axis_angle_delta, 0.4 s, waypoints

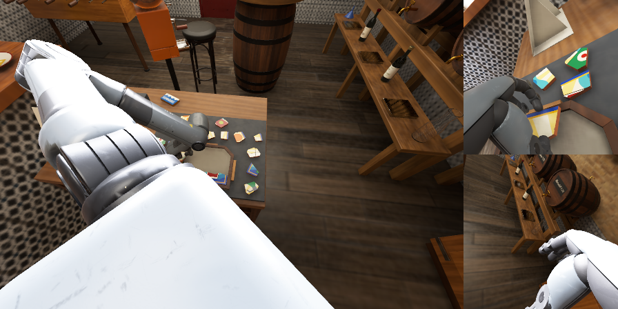R 560 -232 1346, 0 0 -100, 100 0 0, 96, tips 17 -13 122, 29 106 123, 6 107 125, -18 107 121. L 205 500 867, -1 1 -100, 87 -50 -2, 22, tips 17 -19 108, 26 -72 109, 6 -44 63, -13 -42 56. Base. Head 47 57. Camera 97 51 1512, 37 39 -84, 73 -68 0

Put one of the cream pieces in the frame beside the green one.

right position: 0.0 0.0 0.0
left position: 0.5 0.4 -0.6; rotation: 0.00 0.04 1.00 0.7; gripper: 0.8; thumb: 0.1 -0.7 -0.2; index: 0.0 0.7 -0.2; middle: 0.0 0.0 0.0; ring: 0.0 0.0 0.1
base: 0.0 0.0 0.0
head: -0.1 0.0
